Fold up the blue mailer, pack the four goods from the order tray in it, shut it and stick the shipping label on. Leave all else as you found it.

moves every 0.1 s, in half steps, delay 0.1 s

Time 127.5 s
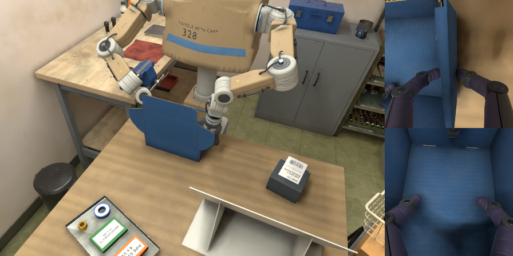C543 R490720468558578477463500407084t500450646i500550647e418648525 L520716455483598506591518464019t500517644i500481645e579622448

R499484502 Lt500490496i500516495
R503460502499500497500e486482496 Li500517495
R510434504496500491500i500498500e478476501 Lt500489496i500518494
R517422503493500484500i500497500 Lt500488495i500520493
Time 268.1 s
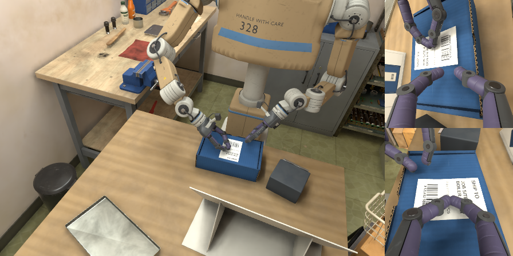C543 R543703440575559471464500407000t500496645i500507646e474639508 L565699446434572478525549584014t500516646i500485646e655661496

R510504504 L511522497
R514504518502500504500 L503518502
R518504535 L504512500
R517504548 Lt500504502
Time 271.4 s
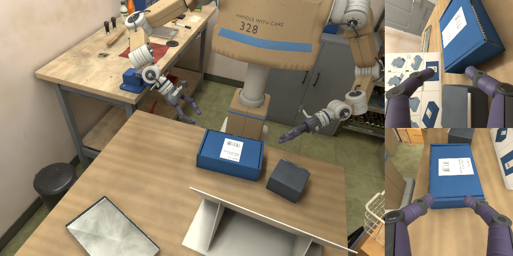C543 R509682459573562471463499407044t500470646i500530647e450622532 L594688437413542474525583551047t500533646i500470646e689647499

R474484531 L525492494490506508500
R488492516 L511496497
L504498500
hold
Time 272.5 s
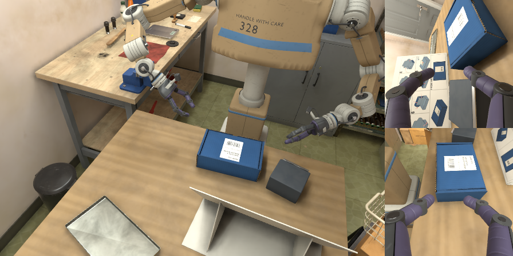C543 R503678466573562471464500407044t500470646i500530647e447618538 L600686436410535475522588542044t500531646i500470646e692645498

hold
hold
hold
hold
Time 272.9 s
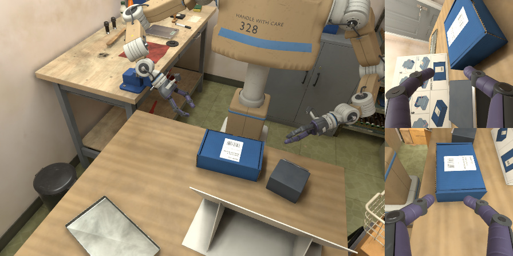C543 R503678466573562471464500407044t500470646i500530647e447618538 L599686436410535475522588542044t500531646i500470646e692645498

hold
hold
hold
hold
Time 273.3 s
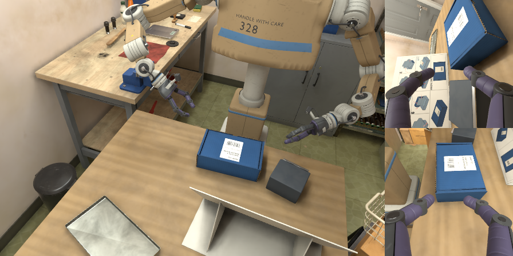C543 R503678466573562471464500407044t500470646i500530647e447618538 L599686436410535475522588542044t500531646i500470646e692645498

done
